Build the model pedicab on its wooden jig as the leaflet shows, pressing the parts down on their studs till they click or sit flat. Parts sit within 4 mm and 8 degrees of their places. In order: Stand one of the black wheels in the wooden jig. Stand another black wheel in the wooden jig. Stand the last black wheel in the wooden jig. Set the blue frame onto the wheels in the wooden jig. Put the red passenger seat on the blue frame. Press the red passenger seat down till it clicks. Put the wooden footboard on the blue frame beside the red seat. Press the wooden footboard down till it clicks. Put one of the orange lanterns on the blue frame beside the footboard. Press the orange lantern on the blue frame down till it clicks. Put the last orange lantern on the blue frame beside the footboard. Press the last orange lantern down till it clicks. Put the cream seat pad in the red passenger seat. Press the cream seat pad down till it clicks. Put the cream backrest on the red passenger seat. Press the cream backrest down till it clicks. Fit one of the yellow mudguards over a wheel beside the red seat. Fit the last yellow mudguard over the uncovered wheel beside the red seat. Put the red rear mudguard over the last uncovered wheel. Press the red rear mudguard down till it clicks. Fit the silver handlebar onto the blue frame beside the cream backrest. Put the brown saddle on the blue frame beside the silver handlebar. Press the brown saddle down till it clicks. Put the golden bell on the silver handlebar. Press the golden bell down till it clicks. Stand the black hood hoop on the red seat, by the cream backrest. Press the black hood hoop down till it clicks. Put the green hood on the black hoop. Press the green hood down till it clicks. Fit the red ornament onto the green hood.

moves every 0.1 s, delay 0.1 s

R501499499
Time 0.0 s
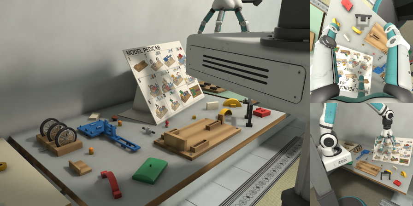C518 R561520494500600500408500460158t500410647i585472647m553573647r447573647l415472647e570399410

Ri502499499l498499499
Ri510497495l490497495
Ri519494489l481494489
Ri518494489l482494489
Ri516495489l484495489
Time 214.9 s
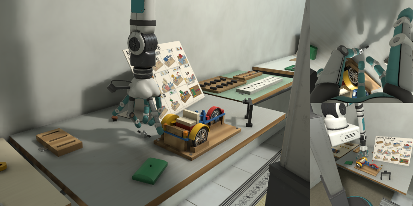C518 R490583454500600500572500569027t500478647i609465633m513517647r488517647l389464631e503420446

hold
R502506499
R503514500
R502517500
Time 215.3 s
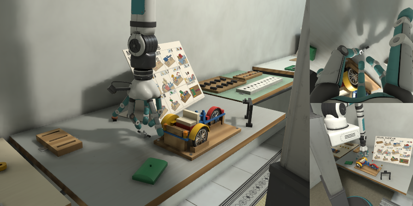C518 R491586454500600500572500569027t500478647i609465633m513517647r488517647l389464631e503421447

R501514500
R501510499
R502506499
hold
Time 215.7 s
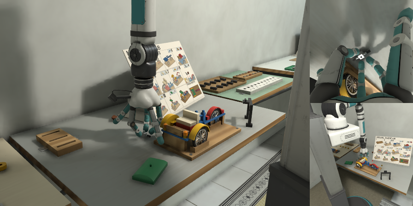C518 R491591454500600500572500569027t500478647i609465633m513517647r488517647l389464631e502427447

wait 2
Rt500504500m498497500r502497500
Rt500505500m497496500r503495500
Rt500505500m497496500
Rt500506500m496496500r503495500
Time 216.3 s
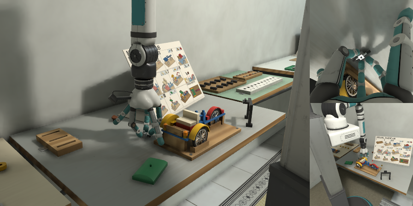C518 R491592454500600500572500569022t500481647i609465633m511515647r489516647l389464631e502428447

Rt500505500m496496500r504495500
Rt500506500m496495500r504495500
Rt500508496m496493496r505494496l499500499
Rt500523484i501499499m488483486r512483486l501500501
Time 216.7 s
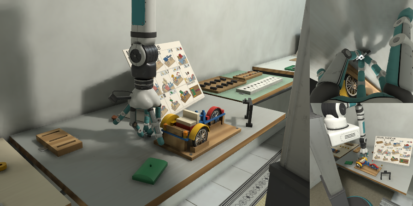C518 R491592454500600500572500569013t500485648i609465633m508512648r492512648l389464631e502428447

Rt500534470i498500501m482474474r518473474l504501504
Rt500536466i496501504m481472472r519471471l506502505
Rt500535468i495502504l507502506
Ri496501503l506502505
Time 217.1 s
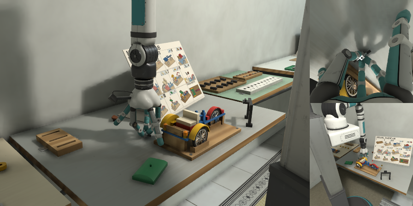C518 R491592454500600500572500569009t500488646i605466636m507510646r494511646l392465634e502428447

Ri496501503r517471472l506502505
Ri495501503l504501503
Ri497501502
R501492500
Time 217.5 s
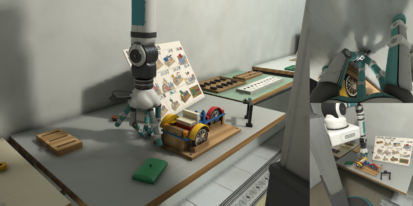C518 R491592454500600500572500569009t500488645i601467639m507510646r494511646l399467639e502428447

R501480500500501500500i497501502
R504467499
R509459498500502499500
R515458498500502499500
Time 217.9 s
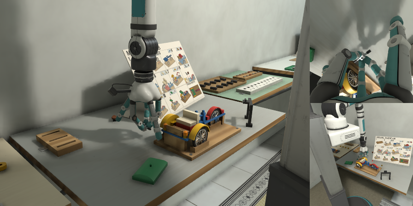C518 R491584454500600500573500569009t500488645i597468642m507510646r494511646l400467640e503420447

R520462498500502499500
R525467497t500534470m483472474r516470472
R530472496499502500500
R537477495499502500500
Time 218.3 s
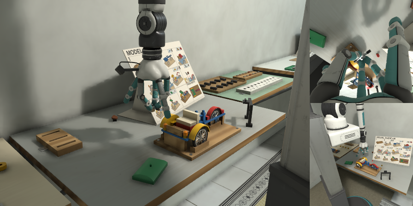C518 R499568453501600500574500567009t500488645i596468642m507510646r494511646l400467640e509404447

R543480495500502500500
R547484495500503499500t500530475m485475478r514474477l501501501
R549488495t500526481i499501501m488479483r511477482
R544496494500502499500t500525481i499501500r511480484
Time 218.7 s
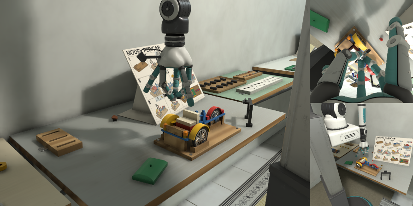C518 R517559451501600499577500564007t500488645i596468642m507510646r493508645l400467640e517394451

R535506495500502499500i501500499
R522514497501501499500t500527479m487477481r512479482
R510518498501501499500i498500501r512479483
R503514498
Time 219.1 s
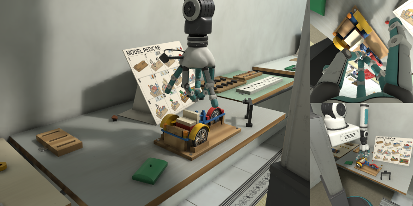C518 R532561449502600500578499562008t500488645i596469642m507510646r493508645l401468641e523397458

R501506499
hold
hold
R503500500501505499500
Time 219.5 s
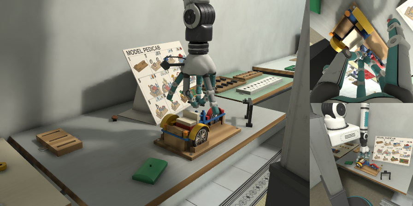C518 R532565449503600500579498562008t500488645i593469644m507510646r493508645l401468641e521401459

R503502500502510499500
R502503499502507500500
R502503499
hold
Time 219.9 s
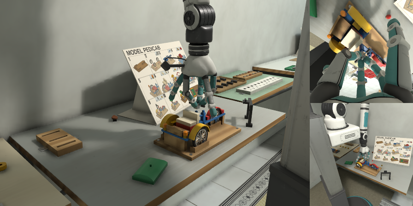C518 R533566449504600502584496554008t500488645i593469644m507510646r493508645l401468641e520402459

hold
hold
R501501499r513480483
R501503499
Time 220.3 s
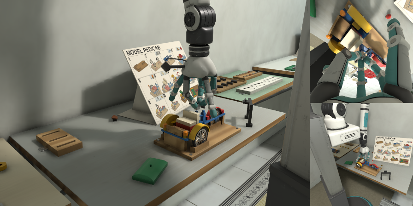C518 R533566449503600502584496554008t500488645i593469644m507510646r493508645l401468641e520403459

R501504500500501500500m488476480
R501504500
R501502500500500500500
hold
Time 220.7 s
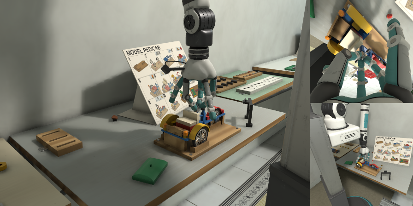C518 R533568449504600502584496553008t500488645i593469644m508510646r493509645l401468641e519405460

hold
R502500499
R503501498
hold
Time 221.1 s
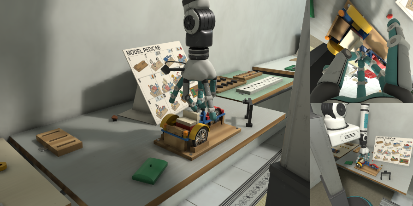C518 R533568449504600502584496554008t500488645i593469644m508510646r493509645l401468641e519405460

hold
hold
R501501499
R501502499r512480484
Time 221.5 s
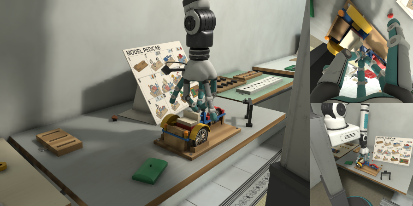C518 R533569449504600502584496554008t500488645i593469644m508510646r494509645l401468641e519406460

R501506499
R502509499
R502514500t500530476m485474477r514478481
R501517500t500533471m481474475r517476476
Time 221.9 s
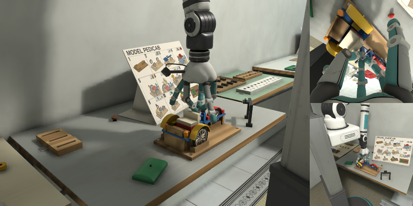C518 R533570449504600502584496554007t500488645i593469644m508510645r495509644l401468641e519407460

R500515500t500534470m480474474r516475476
hold
Rt500531473
hold
R502512501t500524482m485477482r513479483
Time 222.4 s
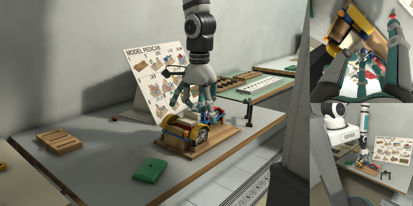C518 R533571448503600502584497554007t500491643i593469644m507512645r496510644l401468641e518409461

R502506501t500509495m494491495r505492495
R502501501t500499500m500500501r500500501
R501500501m500501500r500501500
R501501501t500500499
R501501501t500500499m500501499r500500499
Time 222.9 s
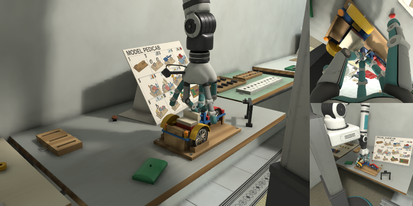C518 R533571448503600502584496554010t500489643i593469644m508513647r495511645l401468641e519408461

R502500501t500498500m501502499r499502499
R502499502t500496499m501503499r498502499
R502498502t500497500
R502498501
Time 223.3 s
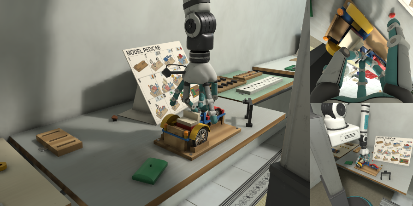C518 R533570449503600502584496554015t500486643i593469644m509515646r494513644l401468641e519408461

R502498500
R502498500t500501499
hold
Rt500502498
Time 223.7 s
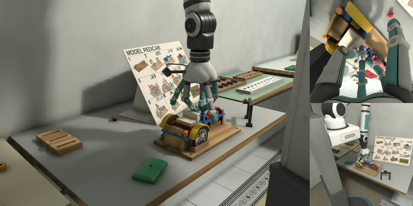C518 R534570449504600502584496554019t500483644i593469644m509517645r493514644l401468641e520407461

Rt500503498
R501498499t500504498
R501492499
R502486500t500505498
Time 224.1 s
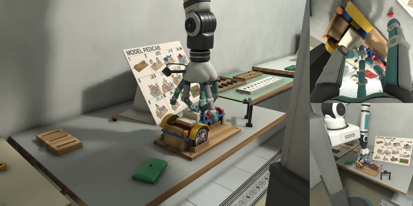C518 R534570449504600502584496554019t500483644i593469644m509517645r493514644l401468641e520407461

R502479500
R502477500t500499501i506498496m501500501r498502501l496498497
R501485499t500495504i511497493m502501501r497503502l494498496
R501495499t500493504i512496492m503501501r496503502l489496491
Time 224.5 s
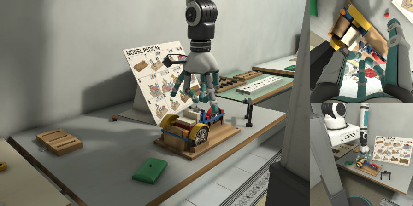C518 R534562450503600502584496554016t500487642i594469643m510517646r492514644l400468640e522398459

Rt500494503i512497491l492497493
Ri509497493r498501501l493498494
R501498500t500500501i508498493m500499500r500499501l494498494
R498488500499501500500t500504500m497496500r502496500
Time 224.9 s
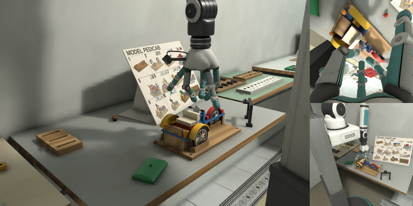C518 R534561449504600502584496554025t500480646i608465633m512517646r489517646l393465634e523397458

R493479500499503500500
R479484500498504501500t500505500m497496500r503495500
R465496501497506501500t500504500m497496500r503496500
R456507502497507499500t500503499i499500500m498497499r502498499
